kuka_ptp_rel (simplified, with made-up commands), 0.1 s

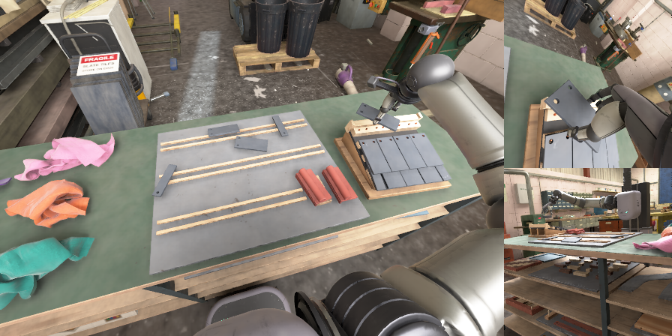R joints 129 84 66 86 -113 -77 53, 491 -509 992, 8 6 -99, 65 -76 1, 35, tips 13 7 105, 13 72 105, 5 38 53, -9 36 47. Torso joints 692. Base. Head -14 53. Camera 123 -21 1357, 59 -15 -80, -25 -97 0

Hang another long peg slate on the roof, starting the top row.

PTP_REL {A1 0.04, A2 -0.41, A3 -0.52, A4 -2.95, A5 -1.66, A6 -1.30, A7 3.50}
GRIP(20.2)
